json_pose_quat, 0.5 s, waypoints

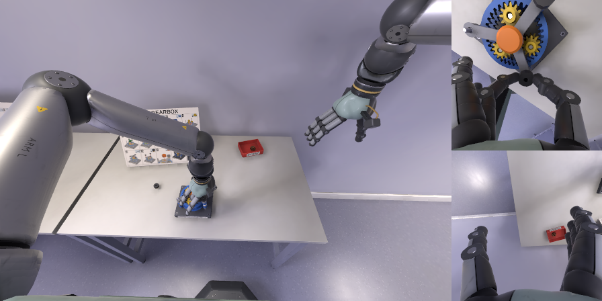R 528 -327 396, 0 0 -100, 0 100 0, 126, tips 0 -75 145, 23 74 147, 0 74 147, -23 74 147. L 463 98 119, 4 7 -100, 59 -81 -3, 17, tips 0 17 144, 23 -86 141, 0 -18 146, -23 -83 143. Base. Camera 136 0 747, 68 2 -73, 2 -100 0
{"right": {"position": [0.528, -0.327, 0.396], "rotation": [0.001, 0.000, -1.000, 0.000], "gripper": 0.126, "thumb": [0.000, -0.075, 0.145], "index": [0.023, 0.074, 0.147], "middle": [0.000, 0.074, 0.147], "ring": [-0.023, 0.074, 0.147]}, "left": {"position": [0.463, 0.098, 0.119], "rotation": [0.027, -0.950, -0.309, -0.031], "gripper": 0.017, "thumb": [0.000, 0.017, 0.144], "index": [0.023, -0.086, 0.141], "middle": [0.000, -0.018, 0.146], "ring": [-0.023, -0.083, 0.143]}, "base": [0.000, 0.000, 0.000]}

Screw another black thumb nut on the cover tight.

{"left": {"rotation": [0.025, -0.940, -0.339, -0.033], "gripper": 0.021, "thumb": [0.000, 0.020, 0.144], "index": [0.023, -0.083, 0.142], "middle": [0.000, -0.020, 0.146], "ring": [-0.023, -0.080, 0.145]}}
